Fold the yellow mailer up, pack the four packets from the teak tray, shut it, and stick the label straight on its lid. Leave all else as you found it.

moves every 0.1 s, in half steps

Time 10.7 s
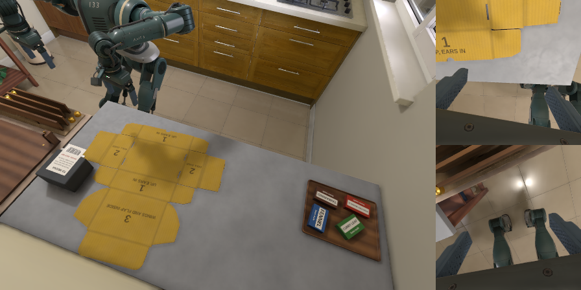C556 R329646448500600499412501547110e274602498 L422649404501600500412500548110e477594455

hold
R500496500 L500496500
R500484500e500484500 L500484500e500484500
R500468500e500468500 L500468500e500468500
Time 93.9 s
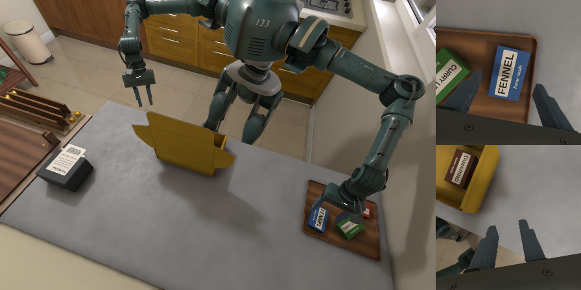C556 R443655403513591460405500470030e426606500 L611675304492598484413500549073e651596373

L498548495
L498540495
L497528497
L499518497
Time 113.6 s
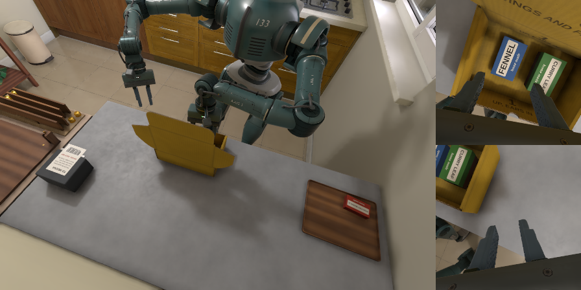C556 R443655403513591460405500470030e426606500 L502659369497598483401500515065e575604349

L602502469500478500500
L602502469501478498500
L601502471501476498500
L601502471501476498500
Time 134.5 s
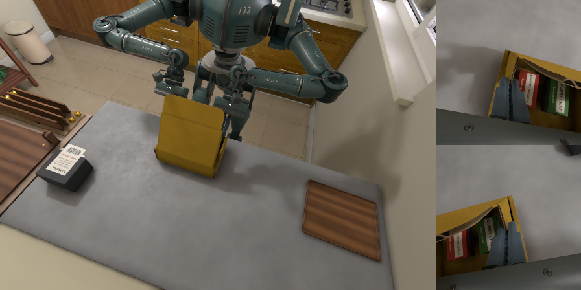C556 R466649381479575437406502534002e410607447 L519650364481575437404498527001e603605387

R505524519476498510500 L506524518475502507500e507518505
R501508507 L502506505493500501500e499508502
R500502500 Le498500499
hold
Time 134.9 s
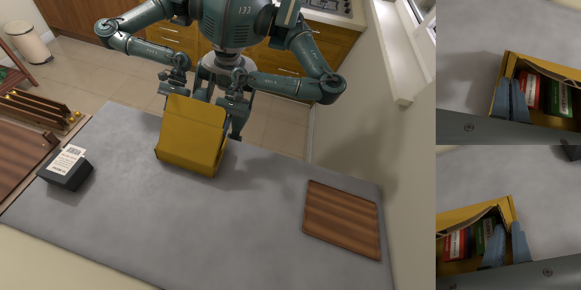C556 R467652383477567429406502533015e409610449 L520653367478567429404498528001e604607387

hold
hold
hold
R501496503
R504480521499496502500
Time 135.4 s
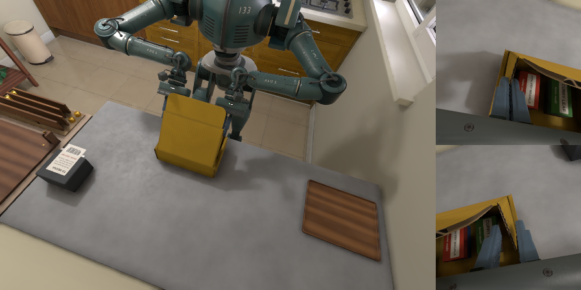C556 R467652383477567430406502533022e409610448 L520652367478567429404498528001e604607387

R508464538501490507512
R497466532507474520500
R487474516510456533500
R482478512512448538500e469450537
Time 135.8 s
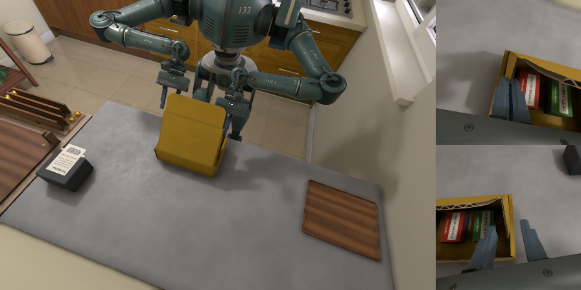C556 R467645390481567428402487513034e405604453 L520652367478567429404498528001e604607387

R483478510514446539500e470448540
R483478508513446540500e475452537
R487476505513446540500
R491474501514446539500
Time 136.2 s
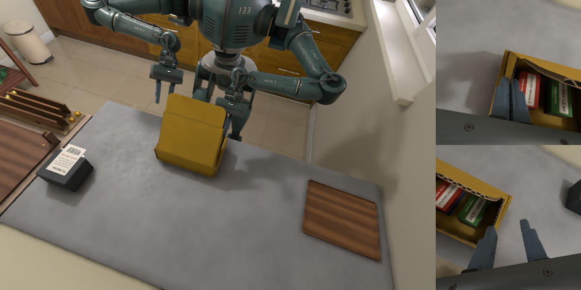C556 R463640392489569429411461476034e400593461 L520652367478567429404498528001e604607387

R494472498512448538500
R497472497511446540500
R500472496513446540500
R501470494513446540500
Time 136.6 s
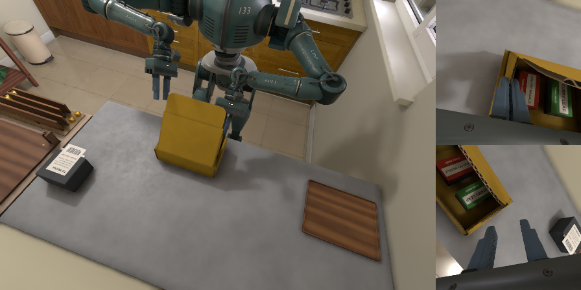C556 R462633391496574433448441437034e399585464 L520652367478567429404498528001e604607387

R501472492510450537500e506460501
R500482496506468522500e506474501
hold
R500500500
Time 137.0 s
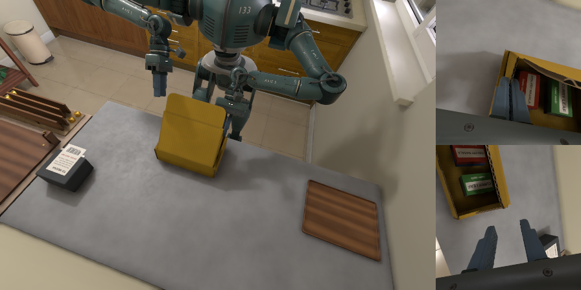C556 R463629390499577437476438425034e400580465 L520652367478567429404498528001e604607387

R501500498500500500500
hold
R503502497
R519506486500498496500
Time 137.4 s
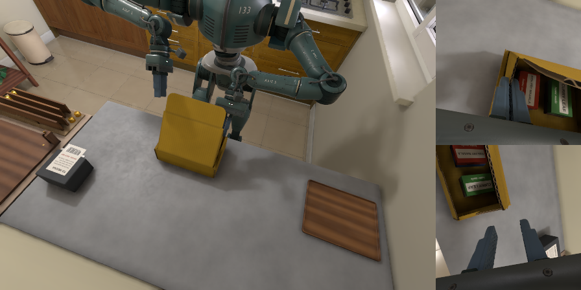C556 R464630390499577437476438425034e400580464 L520652367478567429404498528001e604607387

R540510473498496490500
R561508469497492488500
R573502472495490487500
R578500475495488487500
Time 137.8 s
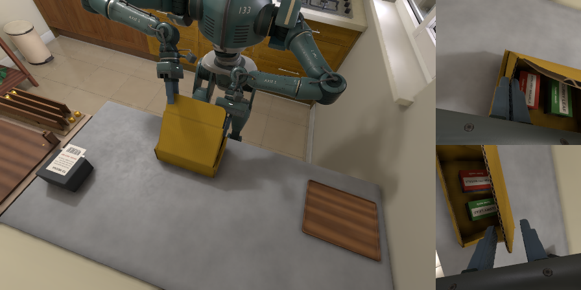C556 R475631384509576435475439425034e404582455 L520652367478567429404498528001e604607387

R581500473495488485500e528504453
R579500473495488485500
R578500475495488487500
R578500475495488485500
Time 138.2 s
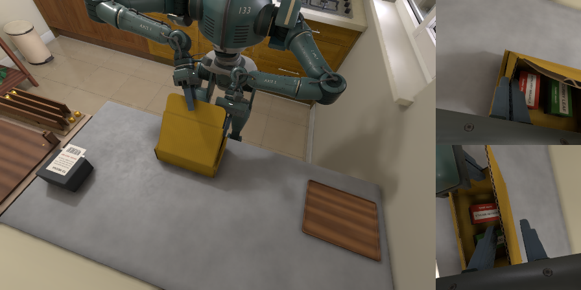C556 R495631377525571434476439425034e412584444 L520652367478567429404498528001e604607387

R571500476495490485500
R543500486497494492500
hold
R500498500498498499500
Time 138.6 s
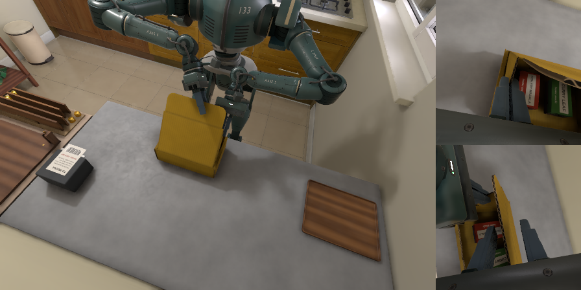C556 R503631375531569434475439425034e416586439 L520652367478567429404498528001e604607387

R499500502498498499466
R500500500500500500500
hold
hold
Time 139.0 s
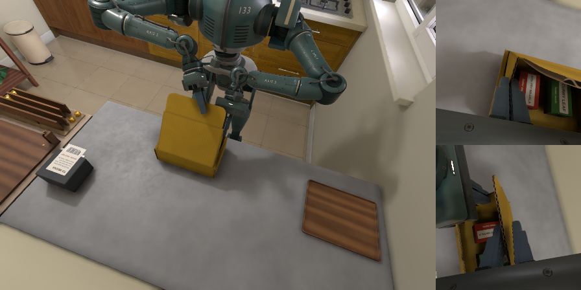C556 R503631375531568434476439425013e416587439 L520652367478567429404498528001e604607387

hold
hold
hold
hold
L500502500499498502520
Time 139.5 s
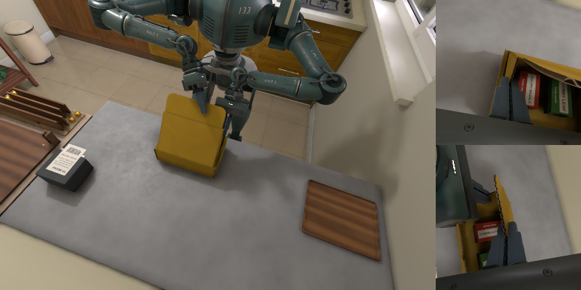C556 R503631375531569434476439425002e416587439 L520652367478567429404498528001e604607387

hold
R500500500
hold
hold
hold
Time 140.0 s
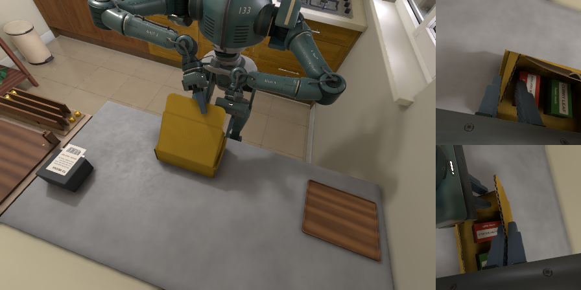C556 R503631375531568434476438425002e416586439 L520653367478567429404498527021e604608387

L503490508499502497500
R501502503498500499500 L508472523498506495500
R500504504490500502500 L523464516499522497500
R501506507481500505500 L546474494501542498500
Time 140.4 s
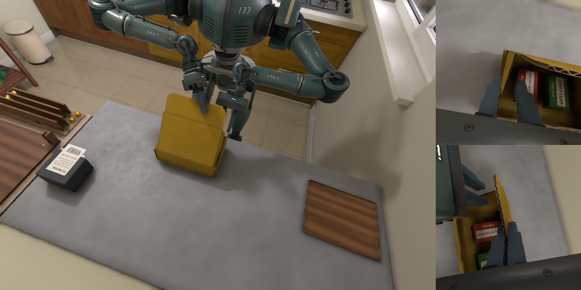C556 R503631375530566432477436427002e416587439 L522648370474567431406500535021e609605389

R502510505473500508500e501520498 L553488472501556498500
R504512506467500512500 L539496464500560500500e611464575
R501514507461500514500 L514504456499560502478
R501514507454500515500 L490512446500560500500
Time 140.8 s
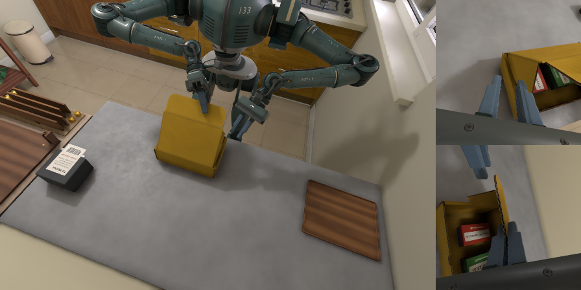C556 R504633377526550417482418445002e417593438 L530647362447568448430500572021e632597403

R502514505456500516500 L480516446500554500500e493472491
R501510503462500512500 L481512453499544502500
R501510503467500512500 L485512459497538501500
R502510501467500512500 L485514463498536499500
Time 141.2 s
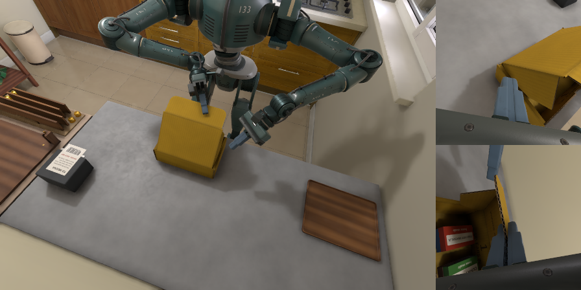C556 R504636378522526406490405471002e419604437 L526650351432567470459500591000e629593400

R502512501464500513500 L484514461498538499500
R502512501461498514500e515536495 L482514460500542500500e462560477
R502514501459498515500e518534494 L480516459500544500500e451572473
R501516498456500516500e522538494 L480520455500546500500
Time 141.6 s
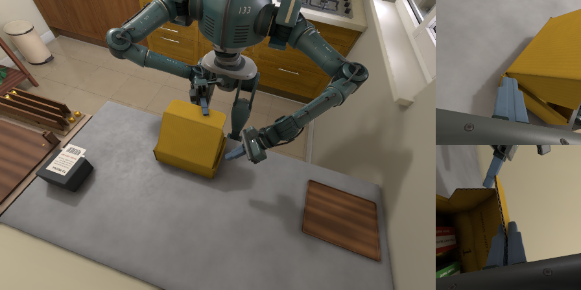C556 R504639379521500402499400499002e422613436 L523654342427567492489500599000e620603394

R500518500452500516500e526542496 L478518449498548499500
R500516500454500517500e524534495 L477520458498544499500
R499514497461500516500e522526494 L477522466500536500500
R500512496466500514512e522522494 L478524471500530500500
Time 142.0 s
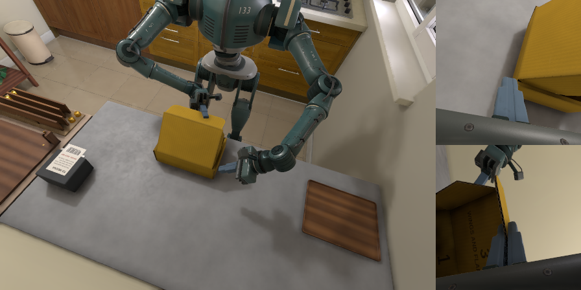C556 R504642378522469407510406533002e427621435 L517658333428567517522499597000e598609386

R501508498476500510500 L466540488498520499500
R500504500491500505523 L447560508498508499500
R498516499512500498500 L438572519
R498532499532500492518 L434572522
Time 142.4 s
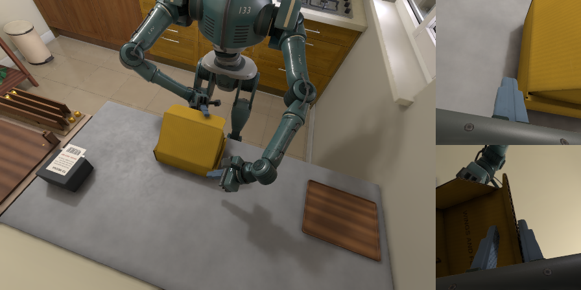C556 R504644378523463410513409540028e429623435 L506670334429567524532500595000e580615385

R499536502538500488500 L456554527
R500528504533500488500e491496505 L485526535
R502524505533500490500e492492503 L503508529
R501524503533500490500e490492504 L504504517
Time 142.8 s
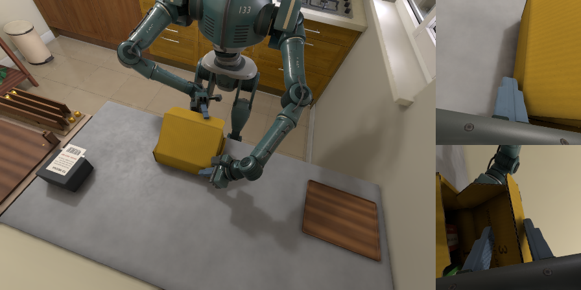C556 R504650379521486403504401515042e427622437 L501676340429567522531501595000e582619386

R500526500542502488500e485488505
R500528500555502484500e481478503
R501526503560500482500e480468502
R500522504558500481500e480460500
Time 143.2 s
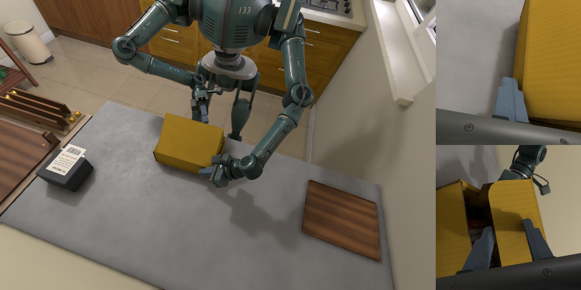C556 R505655380521514403495401484042e423618438 L501677341429567523531501595000e582620386

R501518507558500481500
R502516510560500482500
R504514510558500481500
R504514510558502481500
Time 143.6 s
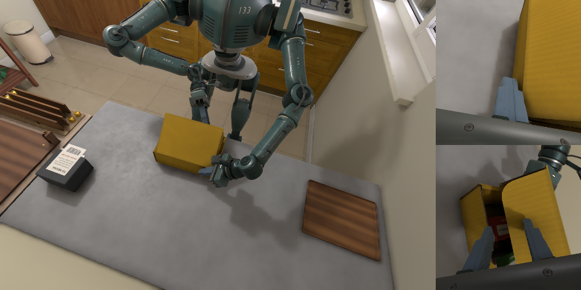C556 R506659384527554420481422441042e419609438 L501677341429567523531500595000e582620386

R505520513548502484500e495462496
R505530513533500488500e499482497
R505540513518500494500e503504497
R504546510507500499500e504522500
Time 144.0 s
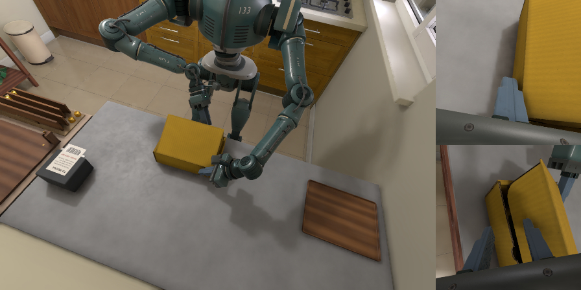C556 R507663387532570436475441423042e419605437 L501677341429567523531500595000e582620386

R503534508e504524502
hold
hold
R500502496
hold
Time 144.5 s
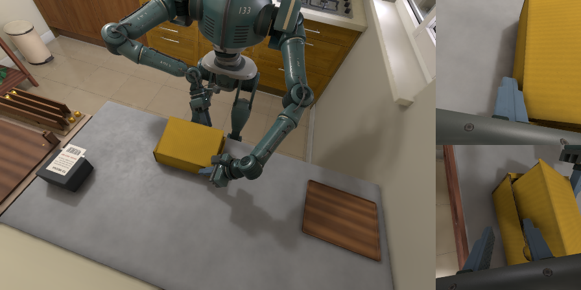C556 R507669389532571437474443422042e419608438 L501677341429567523531500595000e583620386

L512480497500494496500
L527448488499486491500e551456491
L519424497497478481500
L496422520496472468500
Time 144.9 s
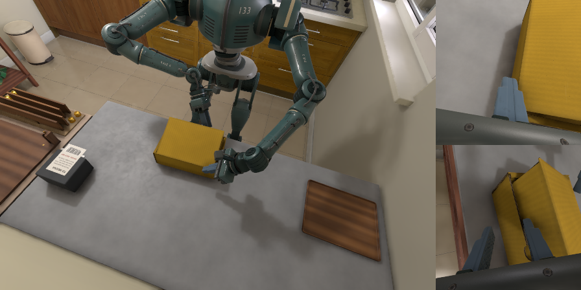C556 R507669388532571437474443422042e419608438 L504667340433572515521499598000e591611385

L479428543495470465500
L480438557496474468500
Re500498500 L487460573498482480500e509430499
L493484588499492491500e520458504
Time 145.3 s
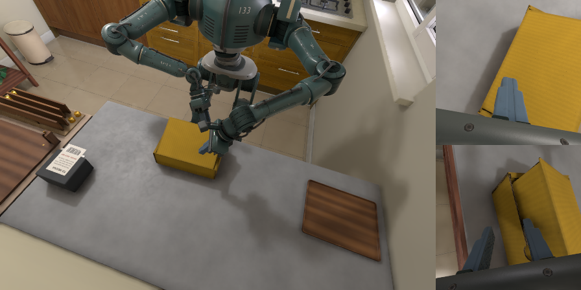C556 R507669388532571437475442422042e419608437 L500654350448586502504500600000e595593384

L498498597e527476507
L498502597e519480506
L497514573
L501530539
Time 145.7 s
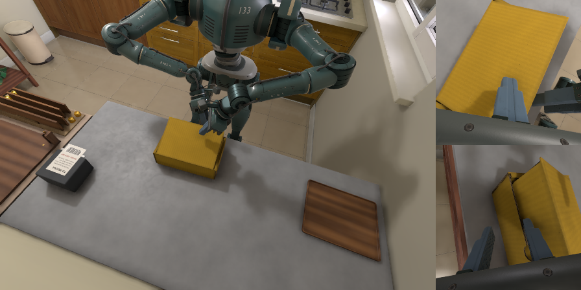C556 R507669388532571437475442422042e419608437 L500655371450587500502501600000e599589385

R502500501 L504532517
R502500505 L501520507
R503496512 L502520505
R505494519 L501530507
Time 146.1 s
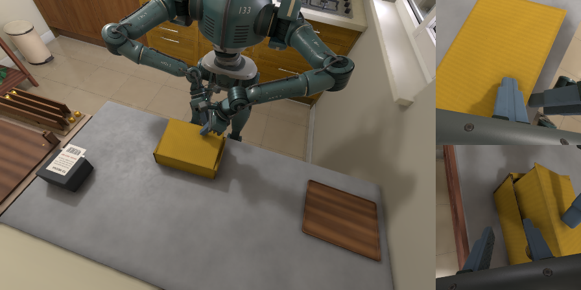C556 R508669389532571437474442422042e419608438 L500660374450587500502500600000e599591385

R491482527 L502536505
R467464532 L502536505
R447448528 L501534503
R439440522 L500530500
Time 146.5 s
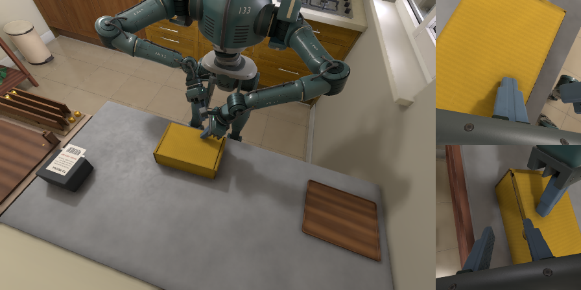C556 R503663395532571437475442422042e412603444 L501667375450587501502500600000e599595384

R458456512 L500520500
R485482505
R498498499
hold
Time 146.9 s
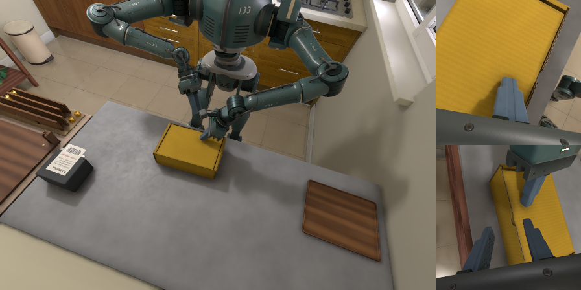C556 R496655398532571437475442422042e407598449 L501669375450586500502501600000e598596384

hold
R457498495496506505486 L503470493e504480500
R413494491491510511500e479490530 L507436479e510464502
R397492491488510512500 L508432449e514474504
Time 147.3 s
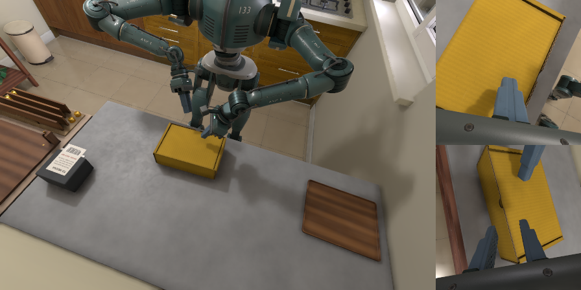C556 R484655397524570432474437426028e403596455 L502661372450587500501500600000e600592385

R400490486487508510500 L510454424e504494502
R398496480488510512500 L515468409e498502499
R403500478487512514500 L515472417e492500499
R402500474487512514500 L510482450
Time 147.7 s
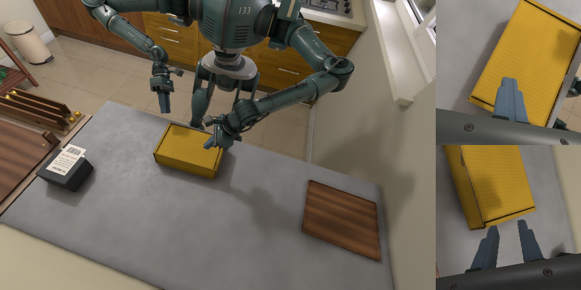C556 R462654392513564424475428435028e396595472 L505654354450587501502500600000e599591385

R401504471488512512500 L503494484
R405502468488512512500e493498538
R404506470488512512500e495500533
R406506471487510514500e495500528
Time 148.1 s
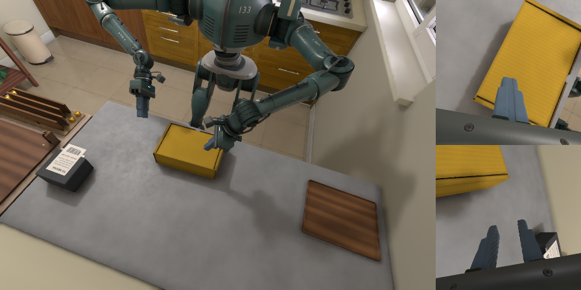C556 R440655385500558418477420444028e393595482 L505653353450587501502500600000e599590385

R404504470487510514500
R404502470488512512500
R406504471488512512500
R404506470488512512500
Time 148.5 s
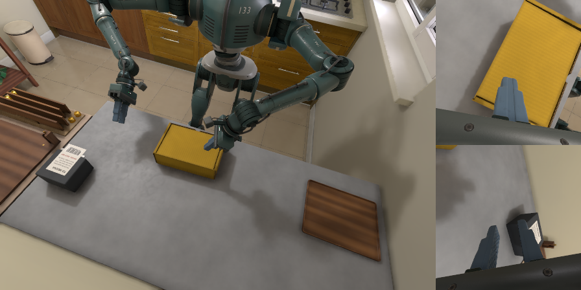C556 R421655379489550414480414452028e393597486 L505654353450587501502500600000e599591385

R404504470488512512500
R404504470488512512500
R404502470487510514500
R404502470487510514500
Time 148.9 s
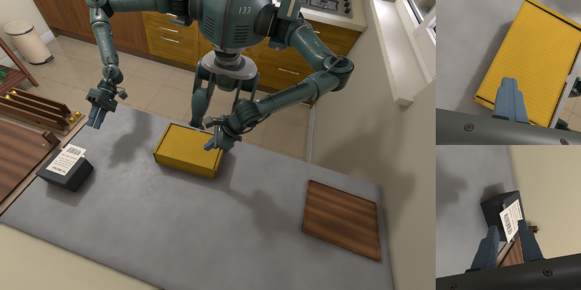C556 R400656372477540411486409462028e393600486 L505654353450587501502500600000e599591385

R413504474488510512500e503512482
R448504484e503504484
R483500493499504502500e501500492
hold
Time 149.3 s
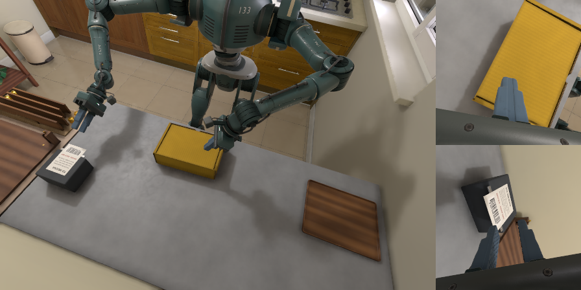C556 R387657368470534411489406467028e394602483 L505654353450587501502500600000e599591385

R502500501500500500500
hold
hold
R497520488484500506500
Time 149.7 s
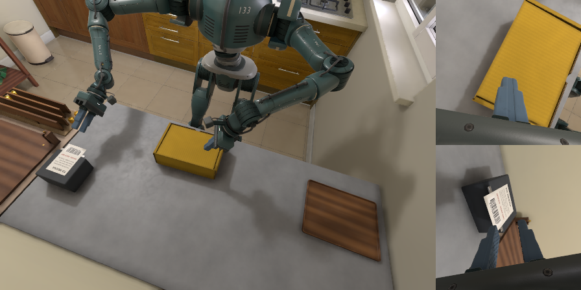C556 R388657368471534411489406467028e394602483 L505654353450587501502500600000e599591385

R494542478469500511500
R495554472465500511500
R489548459467500510500
R489538454475498509500
